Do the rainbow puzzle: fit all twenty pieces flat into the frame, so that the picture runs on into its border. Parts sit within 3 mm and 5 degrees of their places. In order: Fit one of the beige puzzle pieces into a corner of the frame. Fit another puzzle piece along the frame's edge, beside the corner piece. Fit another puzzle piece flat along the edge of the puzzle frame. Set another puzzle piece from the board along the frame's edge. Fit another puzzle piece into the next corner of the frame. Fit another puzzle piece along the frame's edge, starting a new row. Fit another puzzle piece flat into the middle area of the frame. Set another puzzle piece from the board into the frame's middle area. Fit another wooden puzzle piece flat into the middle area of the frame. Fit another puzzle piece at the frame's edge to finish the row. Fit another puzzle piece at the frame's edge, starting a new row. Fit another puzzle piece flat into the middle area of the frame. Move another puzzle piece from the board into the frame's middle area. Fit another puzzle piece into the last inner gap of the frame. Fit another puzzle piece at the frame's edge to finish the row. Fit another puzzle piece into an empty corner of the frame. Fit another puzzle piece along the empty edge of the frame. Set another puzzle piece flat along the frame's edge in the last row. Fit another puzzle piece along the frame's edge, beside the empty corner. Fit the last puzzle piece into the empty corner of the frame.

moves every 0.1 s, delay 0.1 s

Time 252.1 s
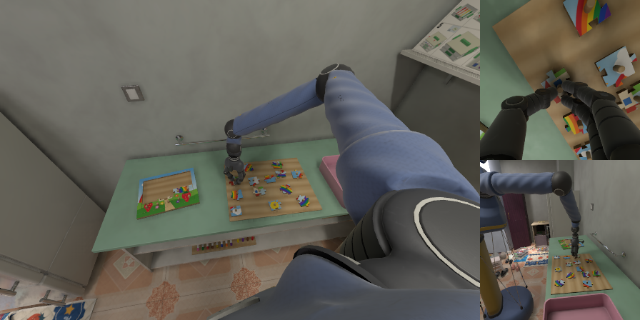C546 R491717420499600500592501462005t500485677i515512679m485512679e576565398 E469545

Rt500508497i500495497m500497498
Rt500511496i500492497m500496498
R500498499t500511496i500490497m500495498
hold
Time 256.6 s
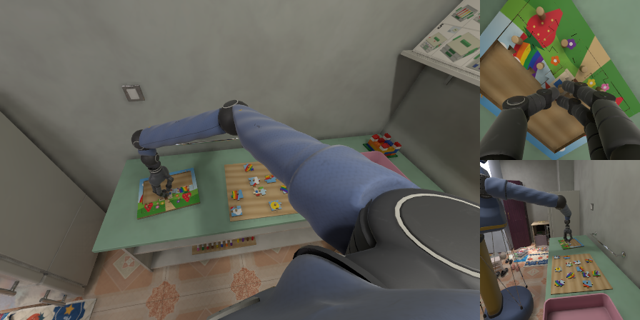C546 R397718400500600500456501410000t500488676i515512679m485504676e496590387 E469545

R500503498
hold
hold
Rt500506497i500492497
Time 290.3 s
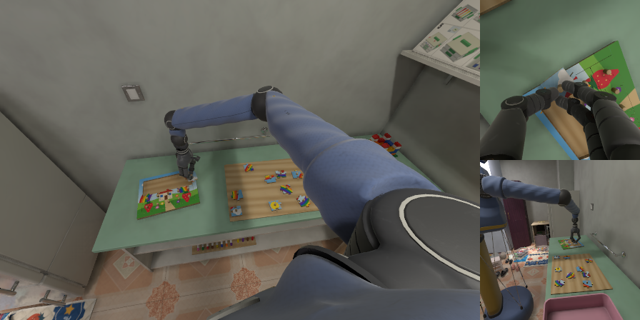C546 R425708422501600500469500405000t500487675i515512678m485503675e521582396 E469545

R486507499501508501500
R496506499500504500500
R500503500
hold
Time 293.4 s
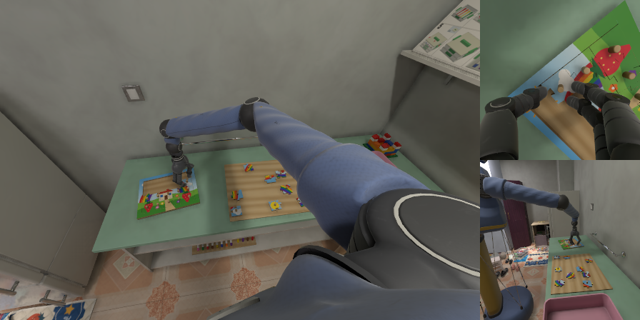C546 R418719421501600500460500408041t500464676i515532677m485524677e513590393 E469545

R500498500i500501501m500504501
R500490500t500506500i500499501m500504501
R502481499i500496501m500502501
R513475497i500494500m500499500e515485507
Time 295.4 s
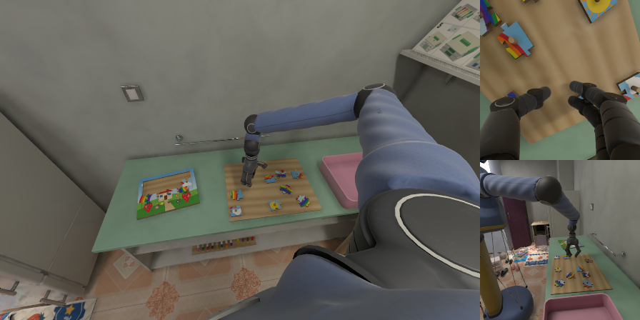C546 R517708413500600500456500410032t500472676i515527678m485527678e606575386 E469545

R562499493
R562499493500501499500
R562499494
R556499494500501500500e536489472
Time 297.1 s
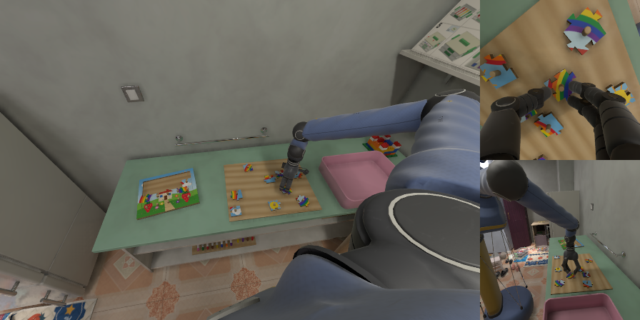C546 R565714410500600500453500411027t500474676i515524678m485524678e642569363 E469545

R498504498t500504500i500494500m500495500
R499502498t500504500i500494500m500495500
Rt500504501i500494500m500495500
Rt500504501i500494500m500495500
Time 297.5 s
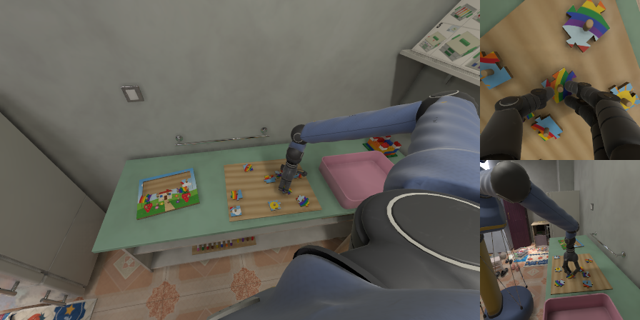C546 R564717409500600500454500411015t500479676i515516678m485518678e641570364 E469545

Rt500504500i500494500m500495500
Rt500506500i500494500m500495500
Rt500506500i500499500m500495500
Rt500501500m500494500
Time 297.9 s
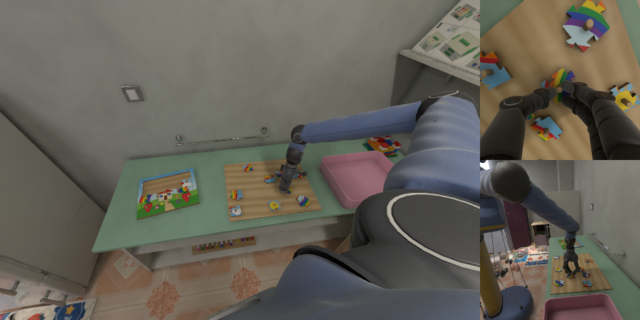C546 R564717409500600500454500411007t500483677i515511679m485513678e641570364 E469545

Rt500502499i500497499m500499500
R500499499t500505497i500492497m500498498
Rt500509496i500490496m500496497
Rt500511496i500489496m500495497
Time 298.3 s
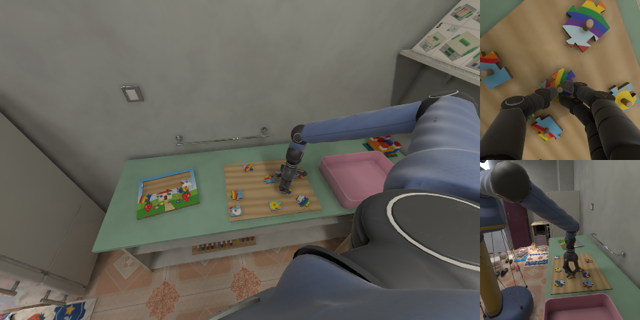C546 R564717409500600500453500411003t500485677i515511679m485509678e641570364 E469545

Rt500510496
hold
R500497499
R500490498
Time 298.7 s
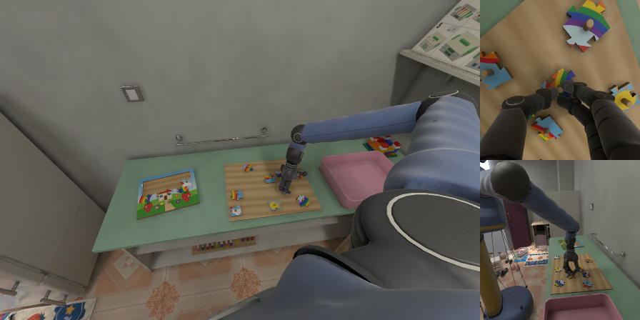C546 R564717409500600500453500411000t500486676i515511679m485505675e641570364 E469545

R497482499
R483477500
R467477501
R452485502e471504525
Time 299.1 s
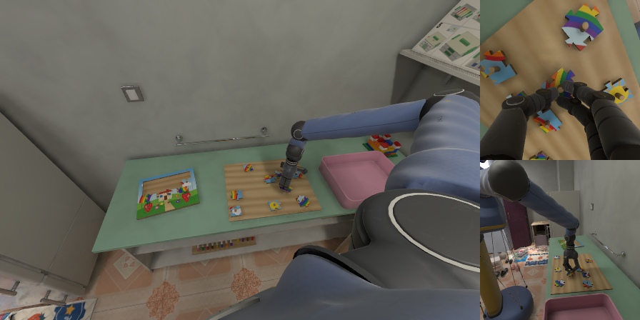C546 R559710410500600500453500411000t500487676i515512679m485504675e639569365 E469545

R442493502e462507531
R437497503e457510532
R437498502e454510531
R438498502
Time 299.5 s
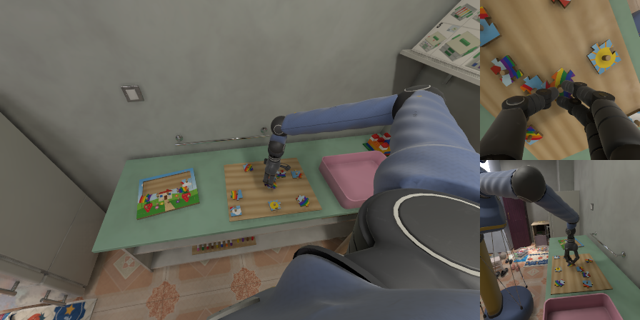C546 R538708411500600500454500411000t500487676i515512679m485504675e626571375 E469545

R439498502500499500500
R438498501
R438498502t500508497i500488495
R437498502501500500500e445508521
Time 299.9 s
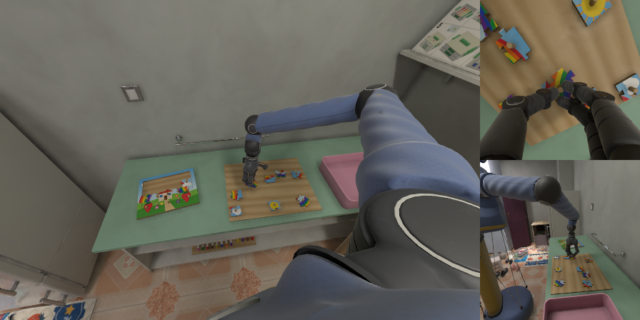C546 R511708412501600500454500411000t500487676i515512679m485504675e605576387 E469545

R438499502e446507518
R438498502e445508515
R438497502e443506513
R438498502
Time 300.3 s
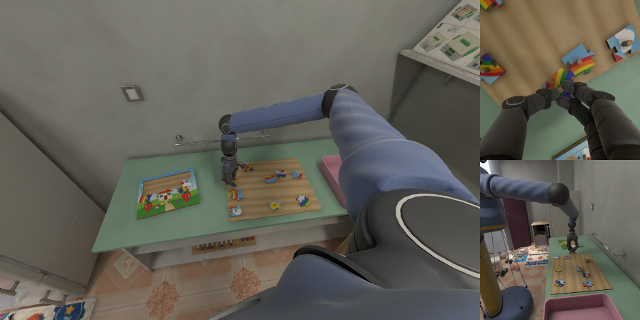C546 R483708413501600500454500411000t500487676i515511679m485504675e580579395 E469545

R439498502
R439498502
R438498502
R438498502
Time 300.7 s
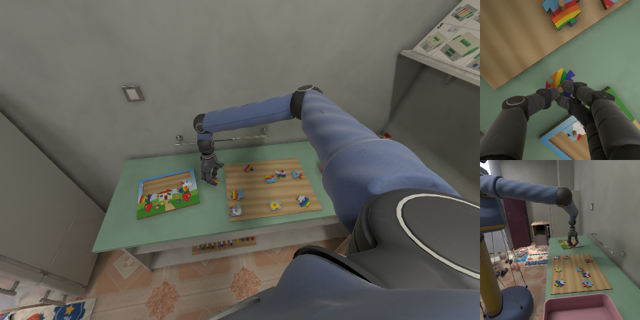C546 R453708415501600500454500411000t500487676i515511679m485504675e548583399 E469545

R438498502501499500500e439504496
R439498502e437501494
R440498502
R445498501
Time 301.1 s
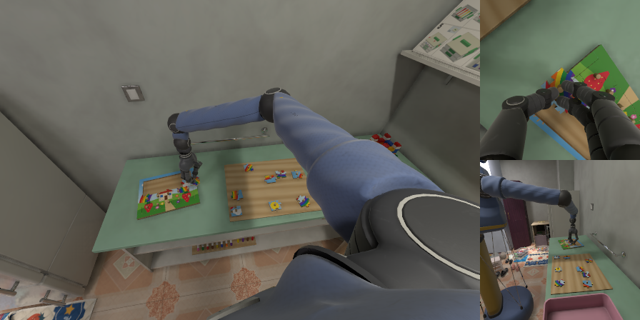C546 R426708416501600500455501411000t500487676i515511679m485504675e520584396 E469545

R452499501501500501500
R463503501
R473507500
R486508499
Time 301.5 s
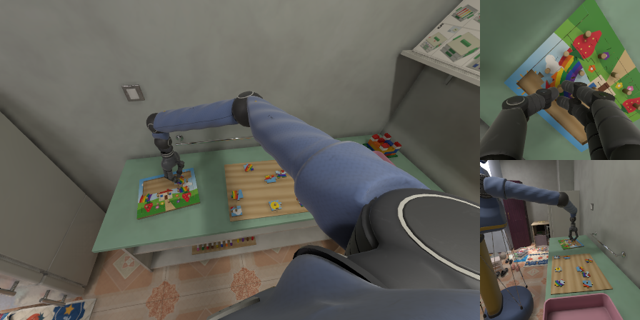C546 R408708417501600500455501411000t500487676i515511679m485504675e506585392 E469545

R496506499
R500503499
R500500499
hold
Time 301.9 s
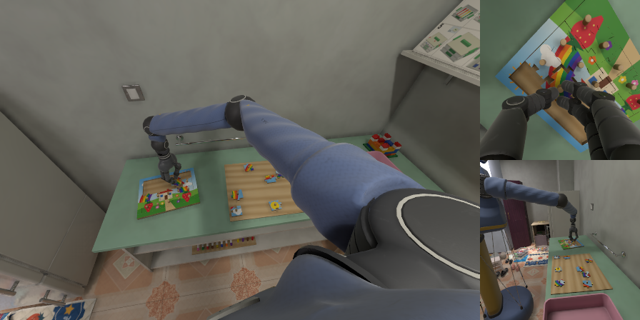C546 R404712417501600501455501411000t500487676i515511679m485504675e501587389 E469545

hold
hold
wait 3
R501498498
hold
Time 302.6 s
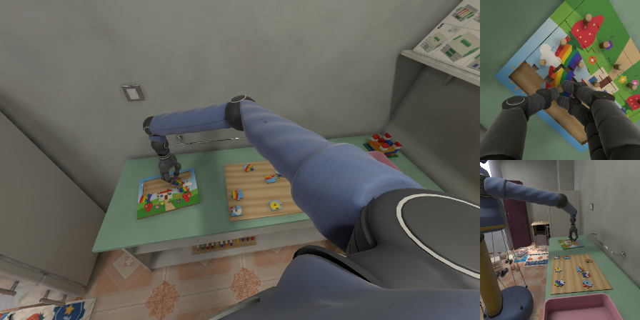C546 R404712417500600501455501411000t500487676i515511679m485504675e502587390 E469545

Rt500507497i500487494
hold
hold
R501503498
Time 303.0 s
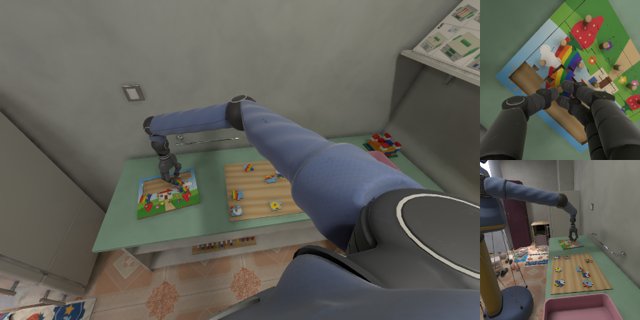C546 R405712417500600501455501411000t500486676i515511679m485504675e502587390 E469545

R502507498500499500500
R502508498
R501507498
R501506498
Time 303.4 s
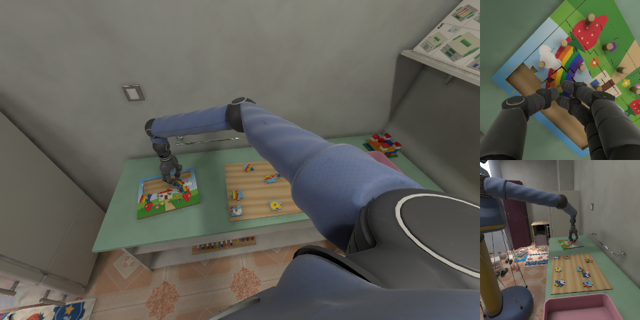C546 R405715417500600501456501410000t500486676i515511678m485504675e502589389 E469545

R501504498
R500503498
R500503499
R500503499
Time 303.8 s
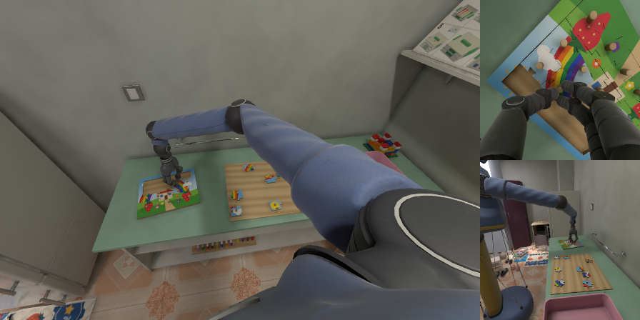C546 R405717417500600501456501410000t500486676i515511678m485504675e502590389 E469545

R500502499
hold
R500500498
hold
hold
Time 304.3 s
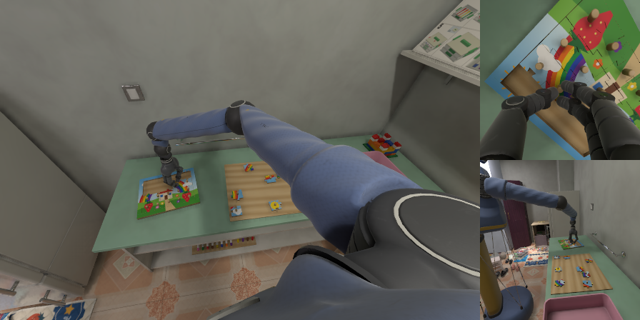C546 R405718417500600501456501410001t500485677i515511678m485505675e501591389 E469545

Rt500504499i500494498
Rt500499500i500499500
R500500499t500498500i500502500m500502500
Rt500497500i500503500m500503500
Rt500496500i500504500m500505500
Rt500491500i500510500m500511501
Rt500484500i500516500m500517502
Rt500483500i500518500m500516502
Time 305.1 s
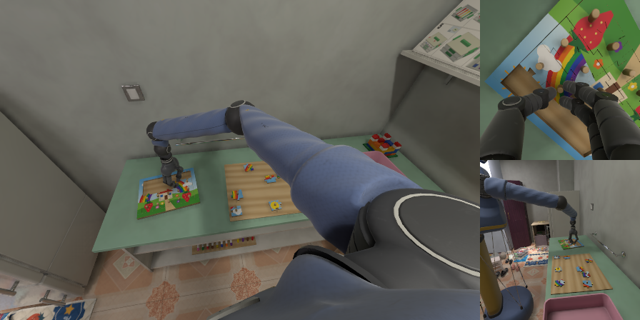C546 R405719417500600501456501410016t500478676i515518677m485514676e501591389 E469545

Rt500486500i500516500m500511502
Rt500491500i500512500m500506501
Rt500499500i500504501
R500499499t500503500i500499501m500503501
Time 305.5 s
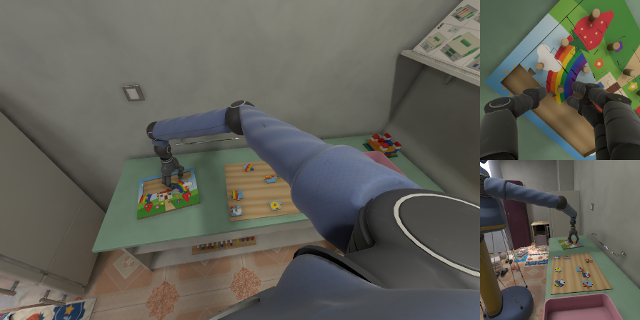C546 R406719417500600501456501410041t500464676i515532677m485524677e501591389 E469545

R500495499
R500487499t500504501i500497501
R507478500500504500500t500504500i500496500
R520472501500510500500t500504500e522488510
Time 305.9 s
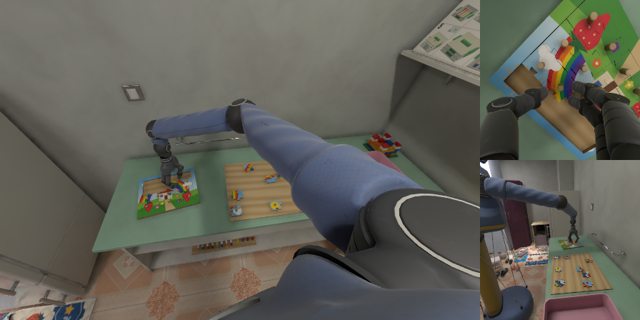C546 R406715417500600501455501411037t500468677i515530678m485526678e502590389 E469545

R536477503500518500500t500503499i500497499m500497499e536491513
R551487505500525500500t500502500i500498500m500501500
R560496505499531500500t500502500i500498500m500498500e556503511
R561498506499534500500t500505499i500496499m500497499e554496509
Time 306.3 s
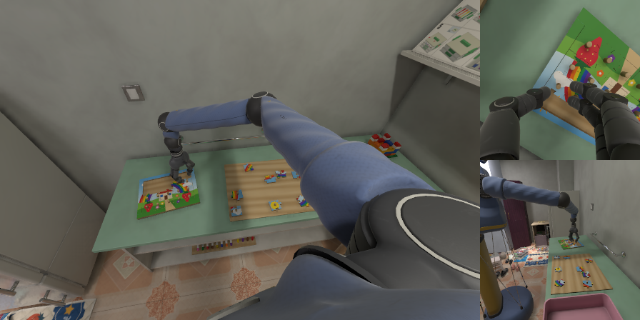C546 R427708420500600501425501434031t500472676i515526678m485526678e526586396 E469545

R560499505499535500500t500500501i500500501m500501500e554497506
R561499505499535500500t500499500i500501500e557504502
R562499505499535500500e556507499
R561499505500535499500t500499500i500501500e555506496
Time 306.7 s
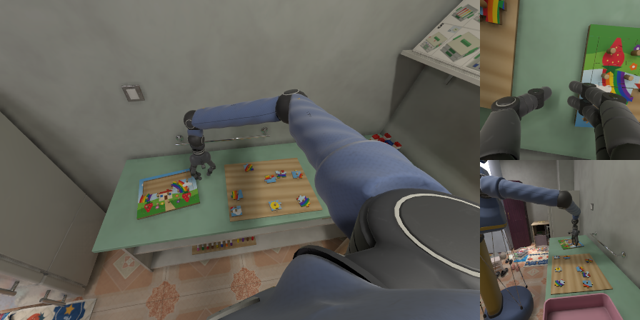C546 R451708422500600500403500475030t500473676i515526678m485526678e546585398 E469545

R560499505500535499500e552505494
R560499506499535500500e554504491
R562499506499535500500e554502489
R561499505500535500500e553502487
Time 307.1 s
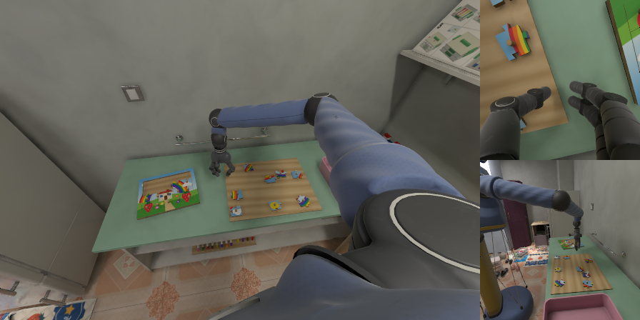C546 R477708425500600500404500528032t500472676i515527678m485526678e571587395 E469545

R561499505500535500500e550500486
R561499505499535500500e549498484
R560499505499535500500e546498483
R561499505500535500500e546497481
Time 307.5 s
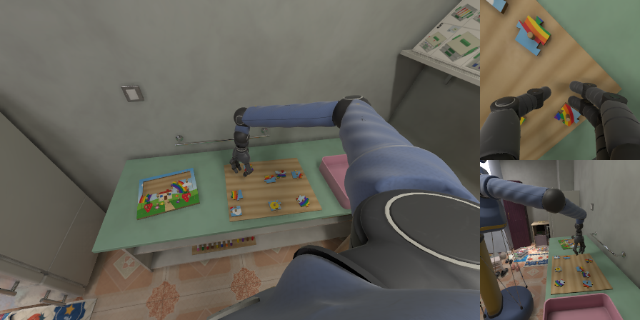C546 R504708428500600499433501574032t500472676i515527678m485526678e594586389 E469545

R561498505500534500500e544495480
R560498505500534500500e542494479
R560498505500535500500e539493479
R561499505500535500500
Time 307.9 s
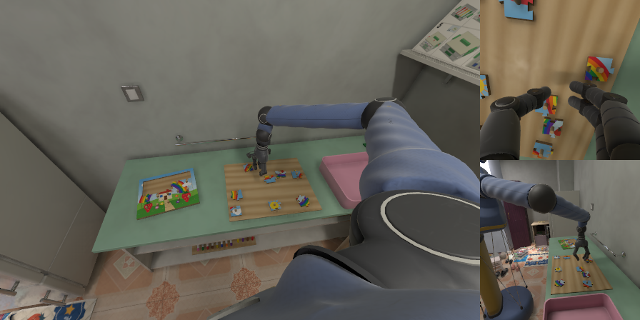C546 R534708431500600499487501599032t500472676i515527678m485526678e619582378 E469545

R558499505500534500500
R552500504500531500500
R543502503500527500500
R531505502500521500500
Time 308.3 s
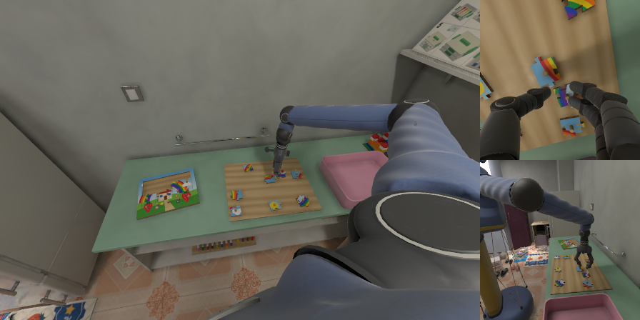C546 R557709434499600499534501594032t500472676i515527678m485526678e632579369 E469545

R520508501500514499500
R508508500500508499500
R501505499
R499501499501501500500
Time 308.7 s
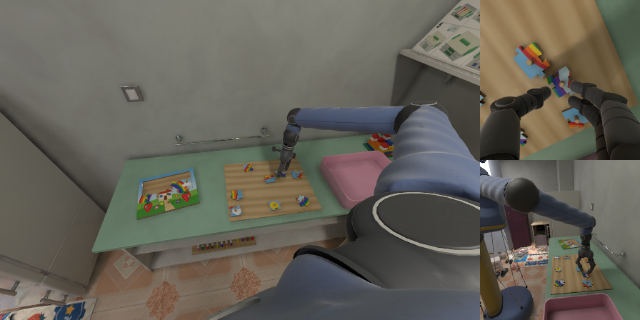C546 R563712435500600499547501588032t500472676i515527678m485526678e634580368 E469545

hold
hold
hold
hold
hold
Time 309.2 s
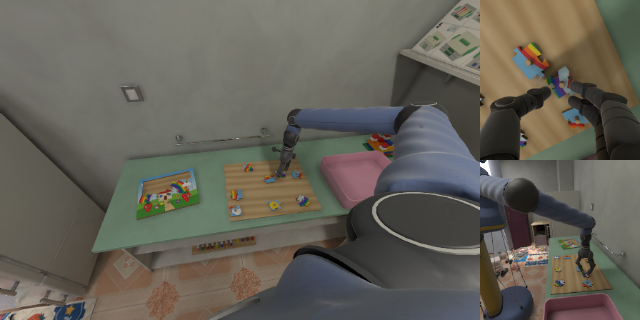C546 R563713435499600499548501588032t500472676i515527678m485526678e634580368 E469545

R498498498
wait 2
R500498499
hold
R500499499t500504500i500496500m500497500
R500502500t500505500i500495500m500496500
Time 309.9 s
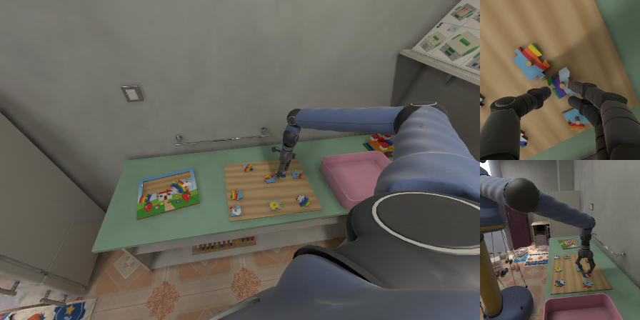C546 R562713435499600499548501588032t500472676i515527678m485526678e634580368 E469545

R501506501
R501508501t500505500i500495500m500496500
R500508501t500505500i500495500m500496500
R500505500i500495500m500496500
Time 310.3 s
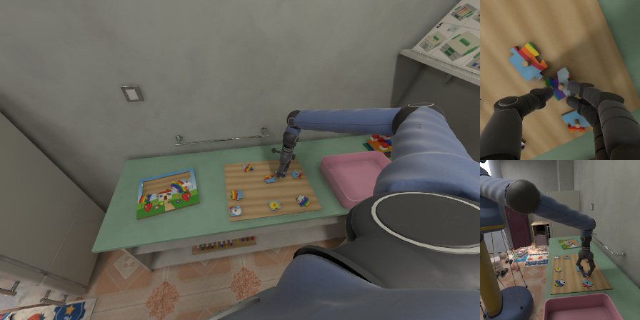C546 R563716436499600499548501588022t500477676i515522678m485523678e633581368 E469545

R500502499t500505500i500495500m500496500
Rt500504500i500495500m500496500
Rt500504500i500495500m500496500
R500498498t500504500i500495500m500496500
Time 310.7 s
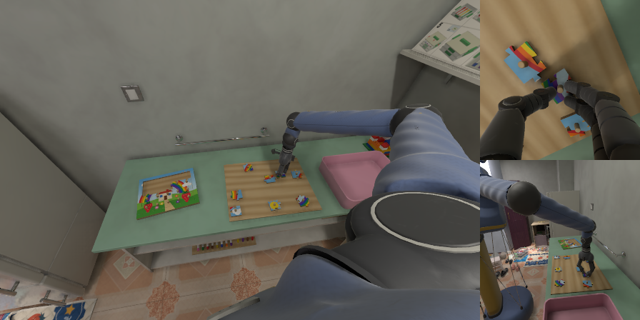C546 R563718436499600499548501588011t500483676i515516678m485518678e632582368 E469545

Rt500504500i500495500m500496500
Rt500499500i500499500m500496500
Rt500499500m500496501
Ri500500499m500496500
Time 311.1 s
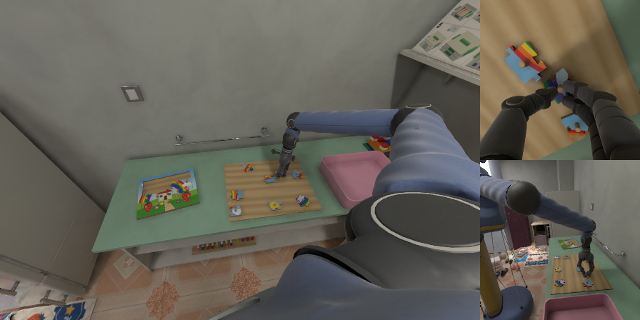C546 R563717436499600500548501588006t500485677i515513679m485513678e633582368 E469545

Rm500495500
Rt500502499i500498499m500499499
Rt500505498i500495499m500497499
Rt500509497i500492498m500496498
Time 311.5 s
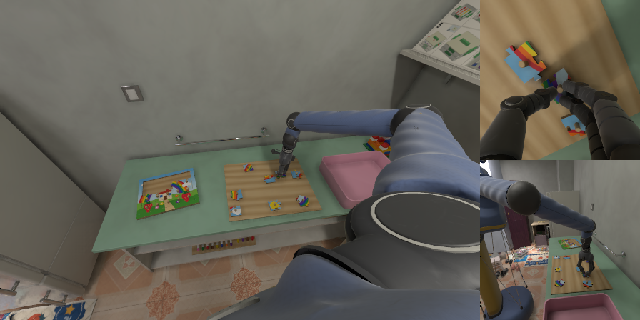C546 R563717436499600499548501588004t500485677i515513678m485509678e633582368 E469545

Rt500510496i500491497m500495497
Rm500495498
Rt500508497i500491497
R499494499
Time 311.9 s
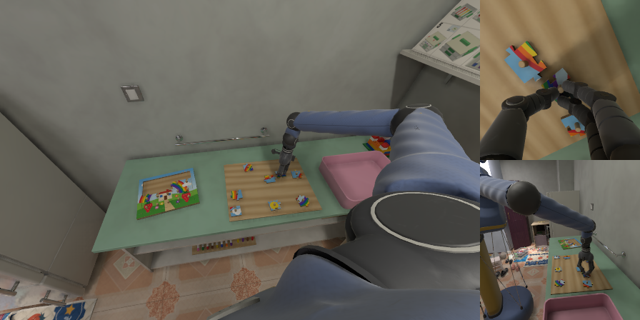C546 R563717436499600500548501588000t500487676i515512678m485504675e633582368 E469545

R499486499500499500500i500490496
R491478498500496500500
R477475496500491500500
R461479494500484500500
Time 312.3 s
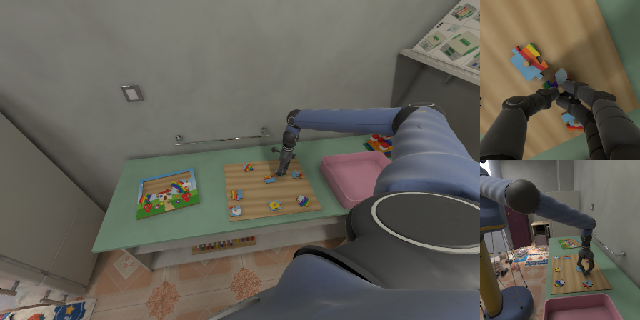C546 R560711435499600500544501590000t500488676i515513678m485504675e632580369 E469545

R447489493500477499500
R439496493500472499500
R437499491499469500500e460511524
R438498491500468500500e459509523
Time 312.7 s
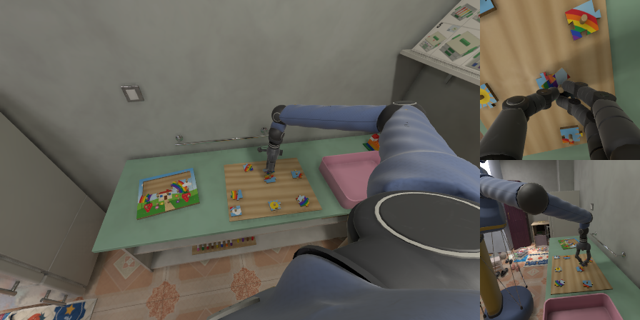C546 R537708432500600499508501600000t500488676i515513678m485503675e618585378 E469545

R439497492500468500500e457509522
R439498491500468500500e455509521
R438498491500468500500e453508520
R438498491500468500500
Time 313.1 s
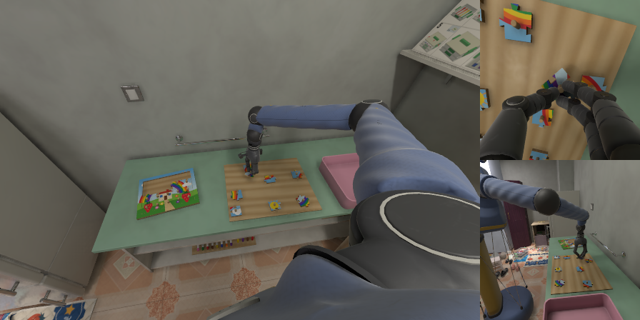C546 R510708429500600499459501591000t500488676i515513678m485503675e599588387 E469545

R438498491501468500500
R439498491501468500500
R439498491500468500500e446502514
R439498491500468500500
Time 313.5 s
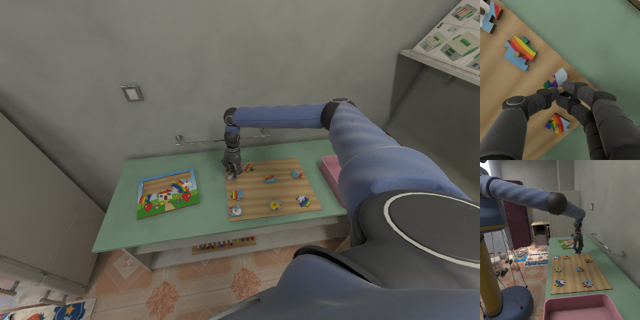C546 R483708425500600499421501561000t500488676i515513678m485503675e576590394 E469545

R438497491501468500500
R438498490501468500500e441496509
R438498491501468500500e438484509
R439498492501468500500e438486505
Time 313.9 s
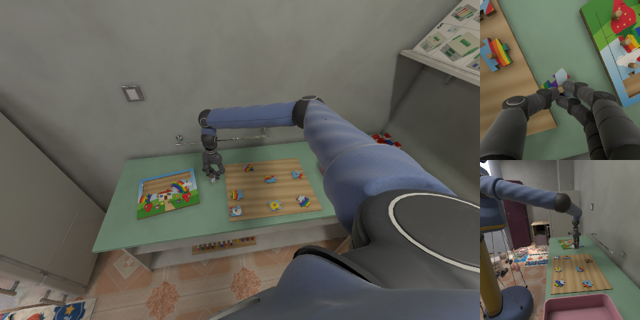C546 R459708422501600499402501522000t500488676i515513678m485503675e557589397 E469545

R439497492500468500500e439493500
R440498491500468500500e440497496
R439498491501468501500e438494494
R439498491501468501500e437493491
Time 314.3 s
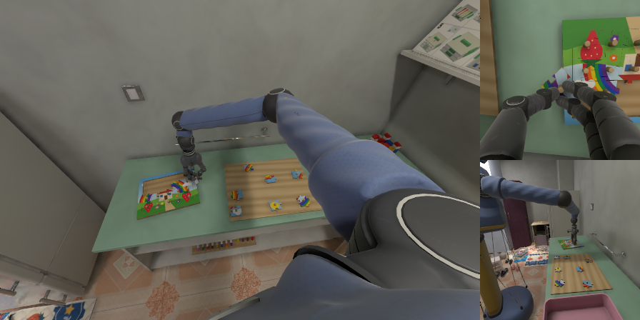C546 R429708418501600500406501466000t500488676i515513678m485503675e523583396 E469545

R440498490501468500500e437497486
R442498491501469500500i500489496e438497483
R447499492501471500500
R458501493501475500500
